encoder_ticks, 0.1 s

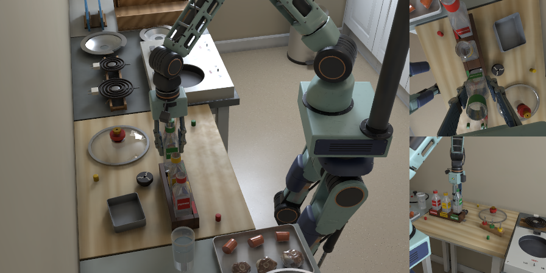R joints 21 40 48 106 -37 51 -59, 492 129 995, 0 1 -100, 97 23 0, 45. Torso joints 436. Base. Camera 378 1264 1972, 1 -77 -64, -100 -1 0
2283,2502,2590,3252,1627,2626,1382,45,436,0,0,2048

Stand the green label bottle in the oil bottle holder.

2285,2503,2593,3249,1629,2631,1377,36,436,0,0,2048
